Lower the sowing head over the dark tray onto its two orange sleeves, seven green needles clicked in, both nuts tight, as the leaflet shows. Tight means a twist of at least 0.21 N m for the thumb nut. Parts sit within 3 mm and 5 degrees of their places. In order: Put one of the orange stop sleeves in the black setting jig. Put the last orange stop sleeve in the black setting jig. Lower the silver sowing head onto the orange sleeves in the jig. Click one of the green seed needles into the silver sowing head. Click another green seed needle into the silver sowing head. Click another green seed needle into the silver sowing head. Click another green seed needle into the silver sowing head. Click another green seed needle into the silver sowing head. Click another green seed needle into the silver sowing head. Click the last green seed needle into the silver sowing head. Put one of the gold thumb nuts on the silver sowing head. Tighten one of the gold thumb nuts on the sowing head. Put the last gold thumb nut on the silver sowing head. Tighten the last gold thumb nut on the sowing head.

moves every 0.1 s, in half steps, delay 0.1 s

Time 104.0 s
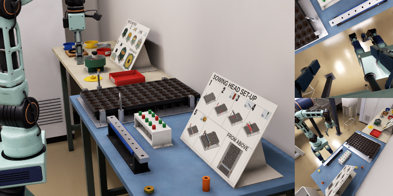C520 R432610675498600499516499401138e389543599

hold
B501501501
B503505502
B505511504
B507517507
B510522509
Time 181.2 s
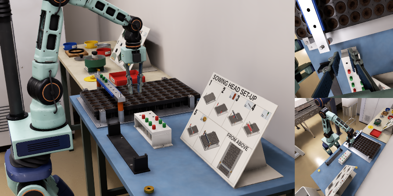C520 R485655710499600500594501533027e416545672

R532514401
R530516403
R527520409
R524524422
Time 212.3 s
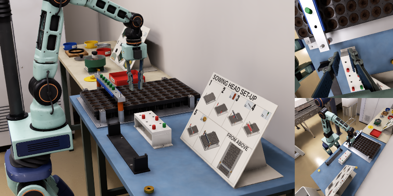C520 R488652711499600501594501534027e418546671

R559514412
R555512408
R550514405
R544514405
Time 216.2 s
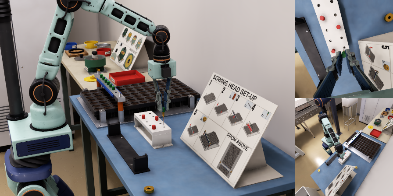C520 R511653664499600501594500534013e428548664

R449458568498500500500
R444466576
R442472580
R440474581
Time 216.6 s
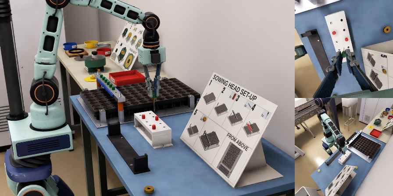C520 R499644680500600499594500534013e416545665

R440476581
R442478582
R442478582
R440478581
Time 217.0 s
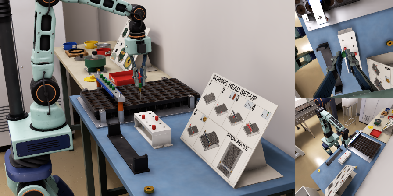C520 R486639698500600499594500534013e407544665

R440480581
R442480584
R441482586
R442486582
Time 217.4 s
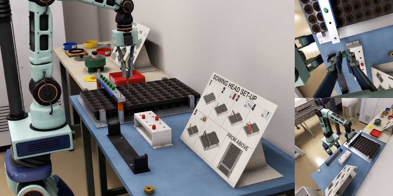C520 R473634717500600499594501534013e404543666

R447494572
R456502561
R473514539
R488520517
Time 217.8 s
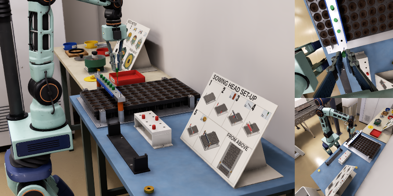C520 R462634731499600499594501534013e405544668

R496514503
R500506500502500500500
hold
hold
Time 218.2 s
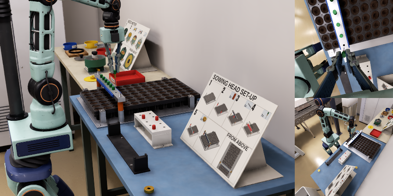C520 R461636733499600499594501534013e405544668

R500514500
R500530500
R500548502
R500556502
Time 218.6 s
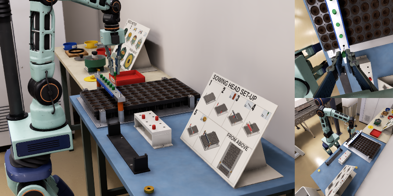C520 R461641732499600500594501534013e407544670

R500558500
R500554498
R500542500
R500530500
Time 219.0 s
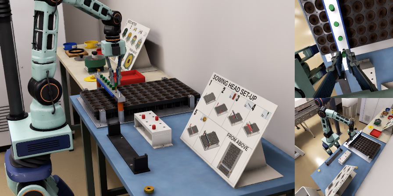C520 R461652732499600499594501534013e410544672

R500524500
R500522500
R502520500
R502518500
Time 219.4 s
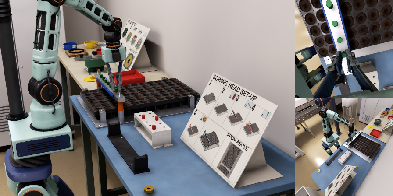C520 R461658732499600500594501534013e413545673

R500520500
R502516500
R502504500
R502494500
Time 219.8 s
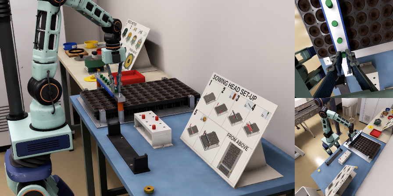C520 R461659732499600500594501534013e413545673

R502492500
hold
hold
hold
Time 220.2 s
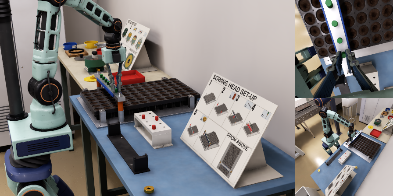C520 R461658732499600499594501534013e413545673

R500500500
hold
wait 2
R500498500500500500514
hold
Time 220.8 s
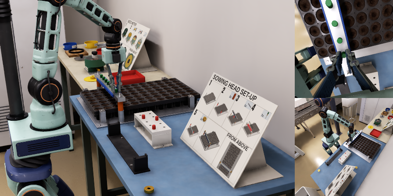C520 R461659732499600500594501534013e413545673

hold
hold
hold
hold
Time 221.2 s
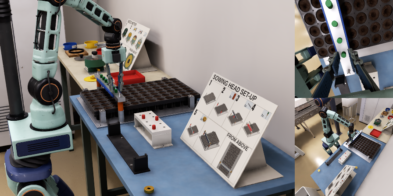C520 R461658733499600500594501534027e413545673

R500484500500500500527
R500468496
R504462482500504500500
R509466461500508502500
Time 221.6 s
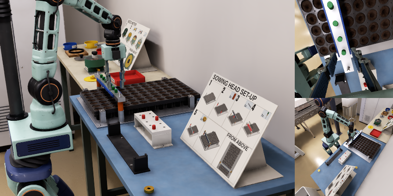C520 R461653731499600500594501533054e410544671

R514478433500512502500
R519492410500514500500
R520502398500514500500
R522508398500514500500
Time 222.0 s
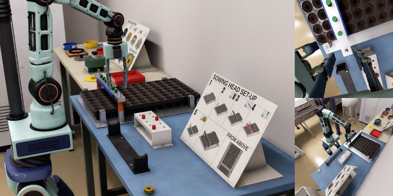C520 R465650713499600501597501524054e401543665

R523514396498516500500
R523516396498516500500
R522518398498514500500
R522516400498514500500
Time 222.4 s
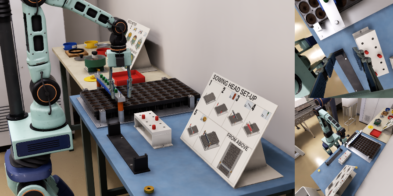C520 R470653690499600501599501512054e397543662

R521518396498516500500
R521518396498516500500
R523518396498516500500
R523516396498514500500
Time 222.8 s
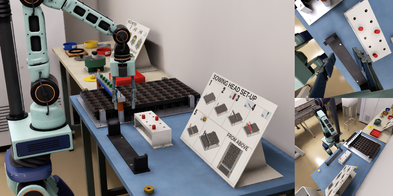C520 R475657667499600502600501500054e399543661

R522516400498514500500
R522516398496516500500
R522516398496516500500
R523516396498514500500
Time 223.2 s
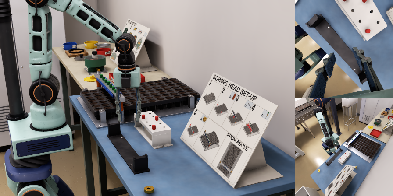C520 R479661645498600501599502489054e407544660

R522518398498514500500
R523518396498516498500
R522516398498516498500
R522516398498516500500
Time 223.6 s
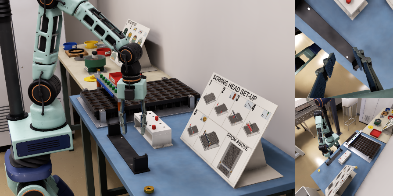C520 R484665622499600502597501477054e420546656

R522516398498514500500
R523516396498514500500
R520516398498516500500
R522518398498516498500
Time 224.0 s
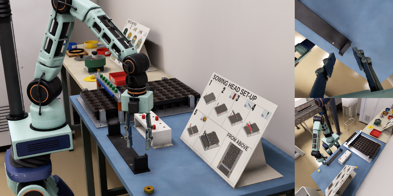C520 R489668599498600502594502466054e435552649

R522520400498514498500
R522522400498514500500
R521526408498514500500
R518528418496514498500
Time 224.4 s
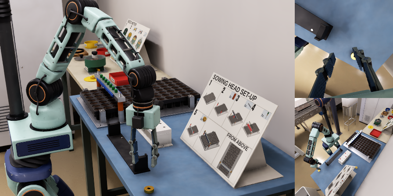C520 R494674578498600502590502456054e446561637

R513526445498510498500e529532473
R508524471498506498500
R503514490
hold
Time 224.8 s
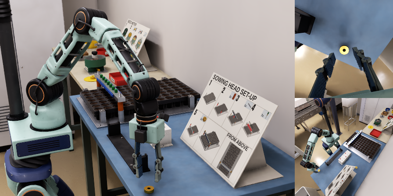C520 R495679569500600502587501451054e451566632

hold
hold
R502510500
R502522500498500502500
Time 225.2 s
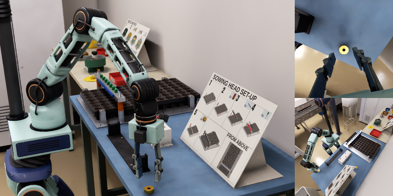C520 R495679569500600501587501451054e451566632

R502536500
R500544500
R500538500
R500528502
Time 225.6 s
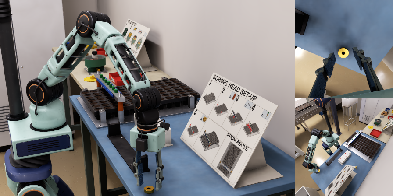C520 R495688569499600501587501451054e454569630

R500512500
hold
R500500500
hold
R500500500500500500460
R500500500500500500460
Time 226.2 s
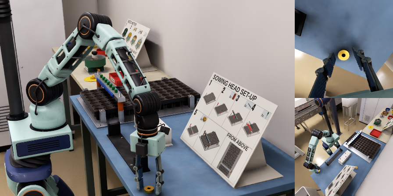C520 R495689570499600500587501451054e455570630

R500500500500500500460
R500500500500500500460
R500500500500500500466
hold
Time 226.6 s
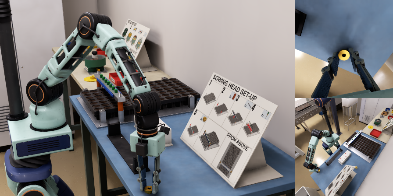C520 R495689570499600500587501451031e455570630

hold
hold
R500486500
R500468504500498500500
R497452522500490500500
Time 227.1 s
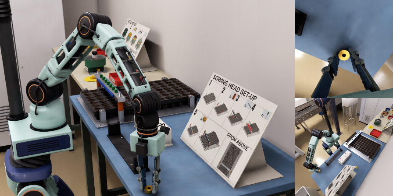C520 R495687570499600500587501452030e453568631

R496444546500480500500
R495444574500472500500
R493450592502468500500
R494458600502466502500
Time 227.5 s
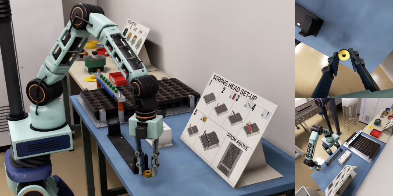C520 R495676582500600500594500467030e444558641

R492464600502468502500
R494466602502468502500
R491466604502466500500
R489470603502468500500
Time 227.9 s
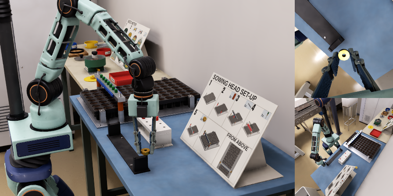C520 R493667604500600500600500492030e431550651

R489470603502468500500
R487468605500466502500
R485468603500466502500
R484470603502468502500
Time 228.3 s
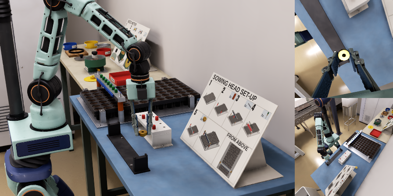C520 R491661624500600499599500514030e421546656

R482470603504468500500
R480470602502468500500
R478470600502468500500
R476470602502466502500
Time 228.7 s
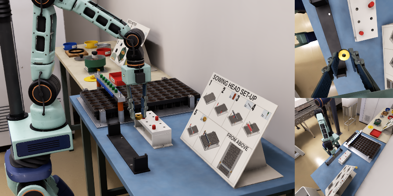C520 R486653650500600499591500541030e406544661

R476470600502468502500
R474470602502468500500
R472470601502466500500
R472472599502468502500
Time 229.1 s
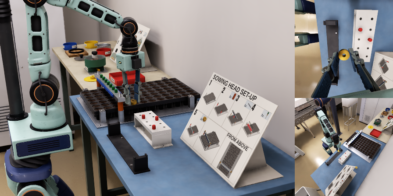C520 R481648670500600499580501560030e400543661

R472472599502468502500e491500493
R470472599502468500500
R468474599502468500500
R468476601502468500500
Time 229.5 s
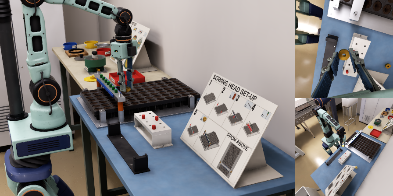C520 R473641694500600499560501580030e397543661

R472480599502468500500
R473490587502472502500
R480504566502478502500
R489516539502486500500
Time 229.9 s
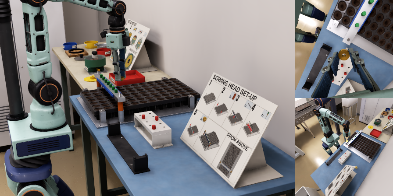C520 R468637712500600499542501591030e399543663

R496524516502494500500
R500518502
hold
hold
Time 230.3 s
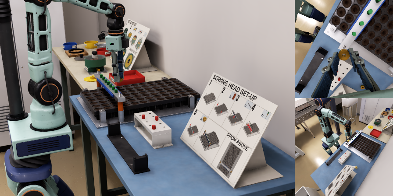C520 R466641718499600499536501593030e402543665

hold
R500510500
R500524500
R498538500
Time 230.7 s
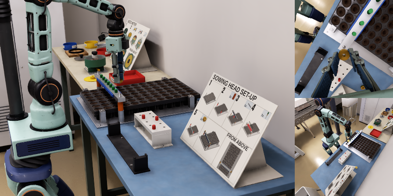C520 R466644718499600500536501593030e402543665

R498548500
R500542502500500498500
R502532502
R500522500
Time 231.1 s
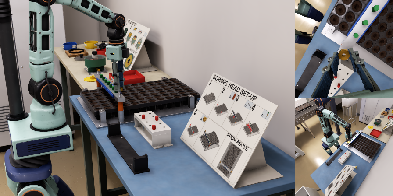C520 R466653718500600499536501593030e405544667

R500520498
R500516500
R500514500
R500508500
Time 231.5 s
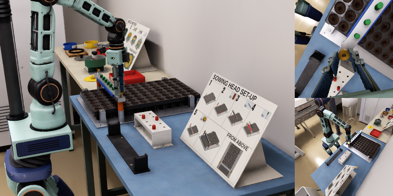C520 R466657718500600499536501593030e407544668

hold
hold
R500500500500526500500
R500500500500558500500
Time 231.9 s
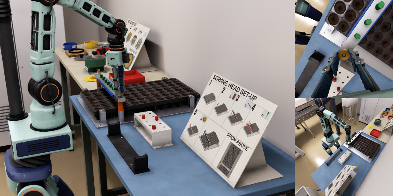C520 R466657718500600499543501590030e407544668

R500502500500582500500
R500502500502598500500
R500502500502604500500
R500502500502608500500
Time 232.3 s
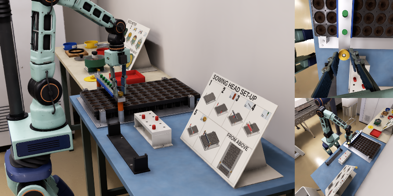C520 R466657718499600500592501540030e407544668

R500502500502606500500
R500502500502608500500
R498502500500608500500
R498502500500606500500
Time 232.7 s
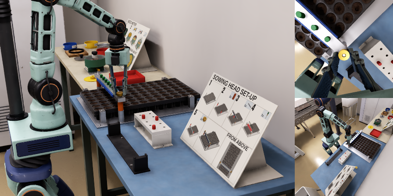C520 R466657718500600500592500461030e407544668

R498502500502606500500
R498502500502604500500
R498502500502608502500
R498502500502606502500
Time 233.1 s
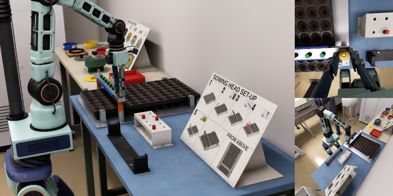C520 R466657718500600500534500406030e407544668

R498502500502606500500
R498502502502608500500
R498502502504606500500
R498500502504608500500
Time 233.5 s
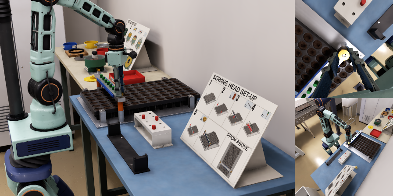C520 R466657718500600500465500406030e407544668

R498500502504606500500
R498500502502604500500
R498500502502608498500
R498500502502604498500
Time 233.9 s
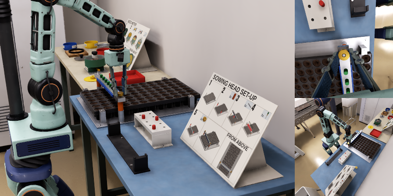C520 R466657717501600500405500470030e407544668

R500500502502590500500
R500500502502568500500
R500500502502536498500
R500500502500512500500
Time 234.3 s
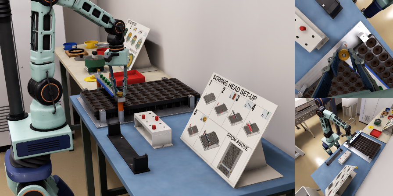C520 R466657717501600500402501520030e407544668

R500500502500502500500
hold
R500500502500500500514
hold
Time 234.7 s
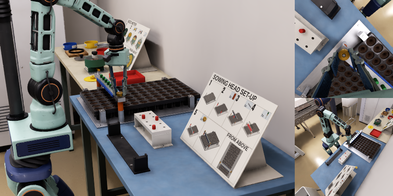C520 R466657717500600499403501522030e407544668

hold
hold
R500500500500496500500
R500500500500474500500
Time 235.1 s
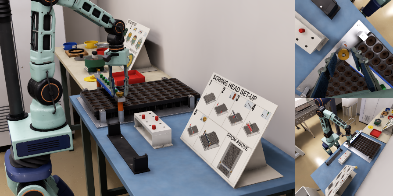C520 R466657718501600499402501521044e407544668

R500500500500446500500
R500500500500422500500
R500500500500404500500
R500500500500398500500
